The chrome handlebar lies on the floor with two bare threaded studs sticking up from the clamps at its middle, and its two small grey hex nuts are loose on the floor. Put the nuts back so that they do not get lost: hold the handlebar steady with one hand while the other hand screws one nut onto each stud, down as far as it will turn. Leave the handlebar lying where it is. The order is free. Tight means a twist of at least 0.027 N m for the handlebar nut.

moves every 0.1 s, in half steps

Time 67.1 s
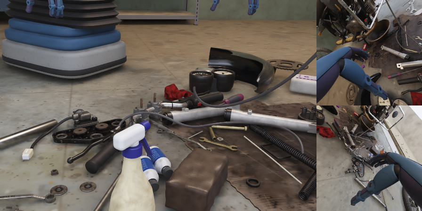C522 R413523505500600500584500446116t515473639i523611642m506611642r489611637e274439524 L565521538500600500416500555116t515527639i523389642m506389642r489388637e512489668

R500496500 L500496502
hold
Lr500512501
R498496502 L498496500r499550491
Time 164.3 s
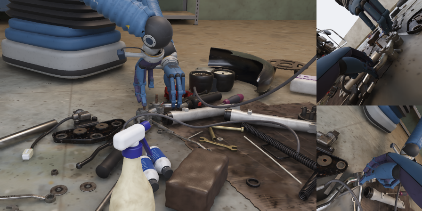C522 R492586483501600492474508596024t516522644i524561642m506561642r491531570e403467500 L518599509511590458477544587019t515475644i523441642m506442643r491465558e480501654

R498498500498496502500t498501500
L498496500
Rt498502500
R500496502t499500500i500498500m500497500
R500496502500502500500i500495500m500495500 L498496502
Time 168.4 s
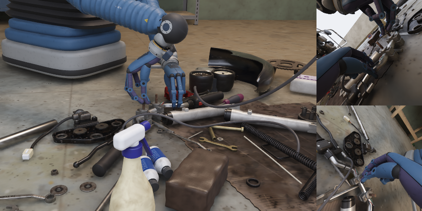C522 R492585483508600500402508519006t515528644i523545640m506553642r491536557e416499548 L518599509511590457477544587018t513474645i523441643m506441643r491465558e481501654

R499500506t502514500i500501501m500488495 Lt503472497i498516494m499515493
Rt502516499m499488494 L496498501t503470496i498517493m500517492
Rt502518499
Rt501509500m500494497 Lt502485500i499509497m500509497
Rt501500500i500500499m501500500 Lt500500501i499500500m499500500
R499502504t500499500i500501500m500501500 Lt499501500i499499500
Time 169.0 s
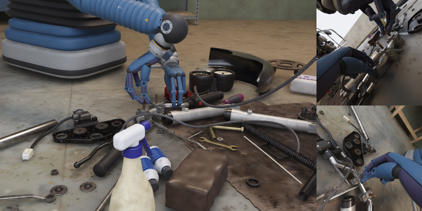C522 R492585483508600500402508519007t515527644i523545640m507553643r491536557e416499548 L518599509511590457477544587020t514475645i524441643m506441643r491465558e481501655

Rm500501500 Lm499499500
Rt500500501i500503501m500501500 Lt500501500i500500499
Rt500500501m500502500 L498496500i500500499m500499499
Rt501496501i501508501m500505500r500500501 Lt501505501i500495500m500496499r500500501
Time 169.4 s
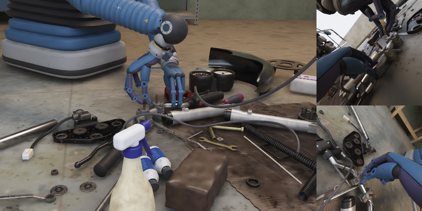C522 R492586483508600500402508519012t515524645i523547640m507555643r491536557e416499548 L518599509511590458478544587024t513477645i523438642m505439643r491465558e481501655

Rt501492499i502516501m500509499r500498506 Lt501507500i500494500m500493499r500502506
Rt500492499i501518501r500496508 Lt501506499m500495499r500502506
Rt500495499i500510501m500504500r500496508 Lt501502499i500499500m501498500r500502507
R500494500t499500500i499501501r500498506 Lm501501500r500502507
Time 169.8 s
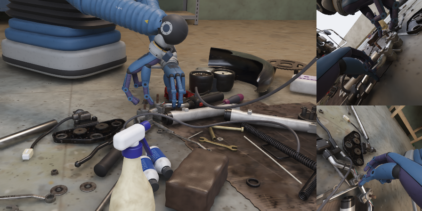C522 R492586484508600501402507519033t515516644i524565641m507563642r491532565e416499549 L518599509511590457478544587036t514484645i523433643m506433642r491467564e481501655

R500492500t500502500r500500505
R500484500t500504500 Lr500501504
R498468500
R496456499
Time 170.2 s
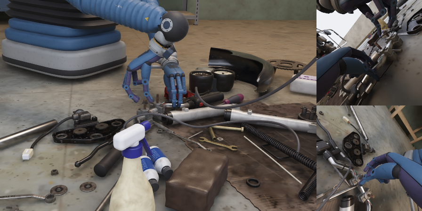C522 R492583483508600500402508519029t515519644i523563642m507563642r491532570e415499549 L518599509511590457478544587034t514483645i523433643m506434642r491469570e481501655

R492454494500496500500
R493456487500494500500
R492456483500494500500e527504539
R473468463500472500500e513510540
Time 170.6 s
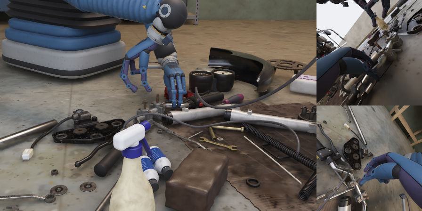C522 R490573480508600501401508515028t515520644i523563642m507563642r491532570e415501551 L518599509511590458478544587034t514483645i523433643m506434642r491469570e481501655

R452486441498444500500
R438494415496428501500
R438496414498426498500
R437496412498428498500e411502450 L500496500
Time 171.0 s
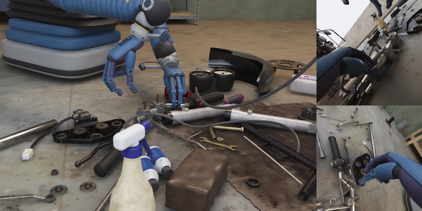C522 R479572465507600504405508469028t515520644i523563642m507563642r491532570e400503545 L518599509511590458478544587034t514483645i523433643m506434642r491469570e481501655

R437496410498430498500e409496451
R437496410500430498500e403490444
R435496410500430498500e399484441 L500496502
R437496412500430498500e401476442 L500496502
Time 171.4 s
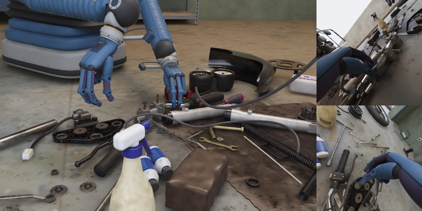C522 R465572446505600507434508425028t515520644i523563642m507563642r491532570e379501534 L518600509511590458478544587034t514483645i523433643m506434642r491469570e481501654

R439494411499430496500e403468442
R439494409499428496500
R437496410499428496500
R440500415499426496500
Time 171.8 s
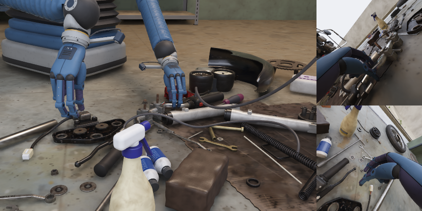C522 R452572427501600509482509402028t515520644i523563642m507563642r491532570e359493521 L518599509511590458478544587034t514483645i523433643m506434642r491469570e481501655

R446506422501426496500
R455526438501448496500
R468548458499476496500
R485562481
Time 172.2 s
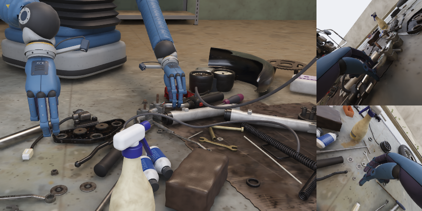C522 R442579414499600509520509402028t515520644i523563642m507563642r491532570e352486513 L518599510511590458478544587034t514483645i523433643m506434642r491469570e481501655

R496562493e544508503
R500552500
R498538502
R500520502
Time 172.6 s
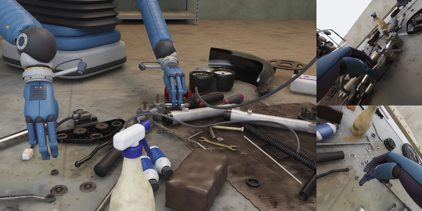C522 R441591413500600509520509402028t515520644i523563642m507563642r491532570e358487514 L518599509511590457478544587034t514483645i523433643m506434642r491469570e481501654

L498496500
L498496500
R498496502
hold
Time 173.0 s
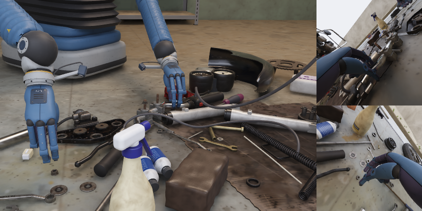C522 R441592413500600509520509402028t515520644i523563642m507563642r491532570e359487514 L518599509511590457478544587034t514483645i523433643m506434642r491469570e480501654

hold
hold
R500494500
hold
R502494500
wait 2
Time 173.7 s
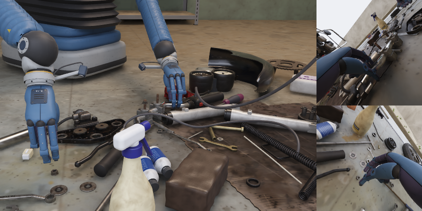C522 R442592413500600509520509402028t515520644i523563642m507563642r491532570e359487514 L518599509511590458478544587034t514483645i523433643m506434642r491469570e480501654

R500494502
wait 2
R500508500
R500524500
R500532500
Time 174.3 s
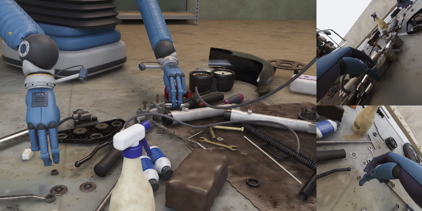C522 R442595413500600509520509402028t515520644i523563642m507563642r491532570e361488514 L518599509511590458478544587034t514483645i523433643m506434642r491469570e480501654

R500530498
R500524500
R500518502
R500514500
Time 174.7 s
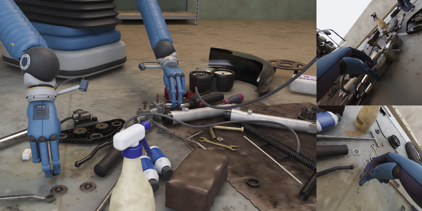C522 R442602413500600509520509402028t515520644i523563642m507563642r491532570e367488515 L518599509511590458478544587034t514483645i523433643m506434642r491469570e480501654

R498512500
R498506500
hold
hold
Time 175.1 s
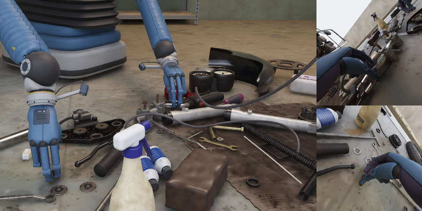C522 R442604412500600509520509402028t515520644i523562642m507563642r491532570e369488515 L518599509511590458478544587034t514483645i523433643m506434642r491469570e480501654

Rt500501500m500499500
Rt500505500i500496500m500495500
hold
Rt499505500i500496500m500495500
R500496502t499505500i500495500m500495500
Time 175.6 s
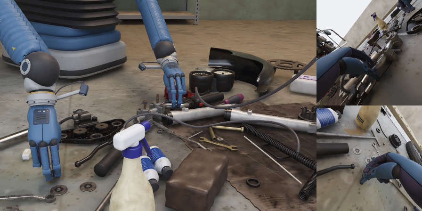C522 R442604412500600509520508402018t515525644i523559642m507557642r491532570e369488515 L518599509511590458478544587034t514483645i523433643m506434642r491469570e480501654

Rt500505500m500495500
Ri500495500m500495500
Rt500499500i500495500m500499500
Rt500501500i500500499m500499499
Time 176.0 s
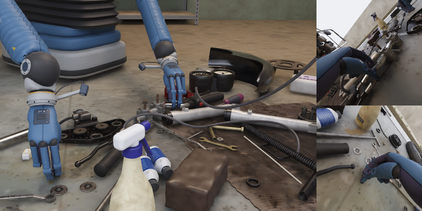C522 R442604412500600509520508402012t515527644i524553642m507554643r491532570e369488515 L518599509511590457478544587034t514483645i523433643m506434642r491469570e480501654

Rt500506500i500500499m499497498r500500499
Rt501512500i499499499m499495498r500500496
Ri499497499
Ri499496499r500500496
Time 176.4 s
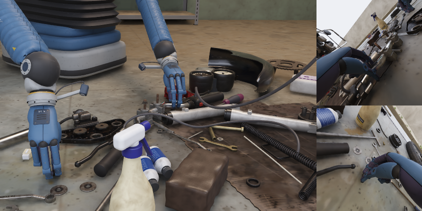C522 R442604412500600509520509402008t515530645i523554642m506552642r491532567e369489515 L518599509511590457478544587034t514483645i523433643m506434642r491469570e480501654

Rt500509499i499495498m500495498r500501496
hold
Rt500507500i499496499m500496499r500501497
Rt500506500i500497499m500497499r500501497
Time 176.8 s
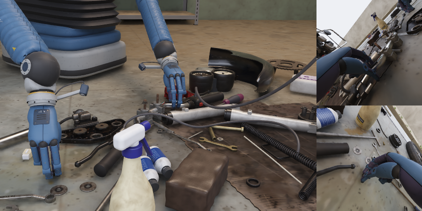C522 R442604412500600509520509402008t515530644i523554642m506552642r491533562e369488515 L518599509511590457478544587034t514483645i523433643m506434642r491469570e480501654

Rt500505500i500498500m500498499r500501497
Rt499504500
Rt499503500r500501499
R500492502i499499499m501499500r500500501
